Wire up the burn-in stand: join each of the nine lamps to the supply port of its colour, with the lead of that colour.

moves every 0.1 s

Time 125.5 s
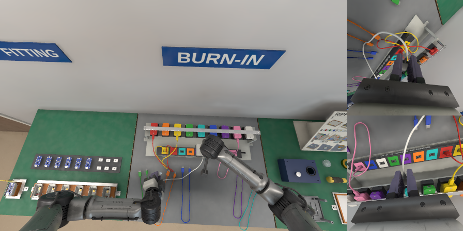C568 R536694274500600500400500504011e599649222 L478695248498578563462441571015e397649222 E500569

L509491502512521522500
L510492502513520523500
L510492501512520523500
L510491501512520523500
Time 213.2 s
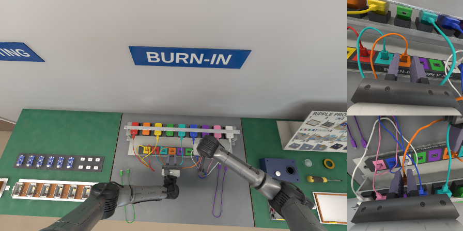C568 R534701276500600500400500505011e599648227 L496719273505516599600500495026e433658227 E500569

L498481458487500500500
L498474455486500500500
L497469454487500501500
L498467456488500501500e476497485
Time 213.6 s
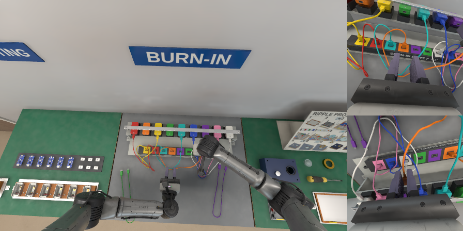C568 R534701276500600500400500505011e599648227 L495708254505534594600500495026e420657220 E500569

L498470461489500500500
L499475469491500500500
L499485482495500500500
L500494493
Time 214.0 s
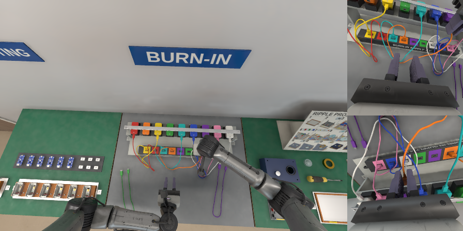C568 R534701276500600500400500505011e599648227 L495699243505545589600499495026e414657215 E500569

hold
hold
hold
hold
B500504500
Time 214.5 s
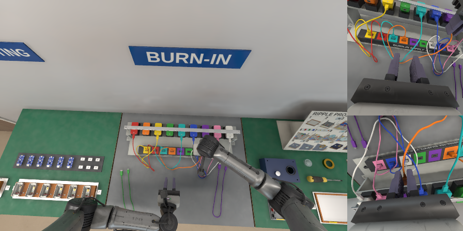C568 R534701276500600500400500505011e599648227 L494699244505544590600499495026e414657215 E500569

B501516500
B502530500
B502537500
B501532500
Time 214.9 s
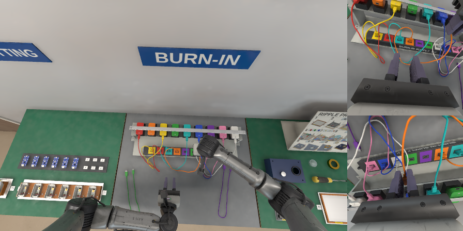C568 R534701276499600500400499505011e599648227 L494699244505544590600500495026e415657215 E500569

B500517500
hold
hold
hold
